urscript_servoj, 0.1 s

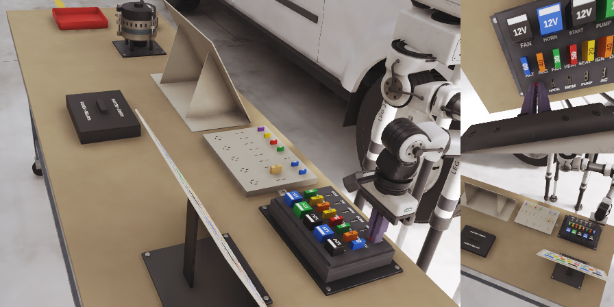R joints -99 95 82 107 83 97 -9, 575 340 45, 0 0 -100, 0 -100 0, 4. Torso joints 588. Base. Camera 1222 896 687, -40 -75 -52, -90 42 9
servoj([-1.7294, 1.6518, 1.4295, 1.8683, 1.4526, 1.6855, -0.1487])
rq_move(245)
set_torso([0.588])
set_base([0.000, 0.000, 0.0000])

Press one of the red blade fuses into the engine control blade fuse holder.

servoj([-1.7315, 1.6501, 1.4272, 1.8658, 1.4456, 1.6859, -0.1450])
rq_move(210)
set_base([0.000, 0.000, 0.0001])
